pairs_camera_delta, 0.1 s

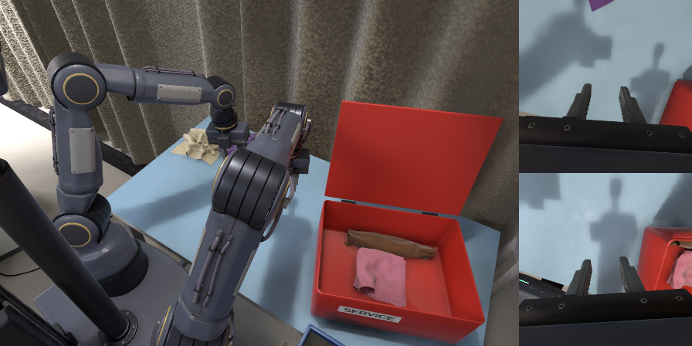R 67 35 889, 1 70 72, 100 4 -5, 40. L -74 -40 977, 13 72 68, 97 5 -24, 40. Base. Camera 868, 0 -70 -72

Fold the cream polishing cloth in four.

R: position x=-8 y=-13 z=+35 rotation rx=-0.1 ry=+5.0 rz=+5.2 | L: position x=-15 y=-14 z=+38 rotation rx=+1.7 ry=+1.7 rz=+3.9
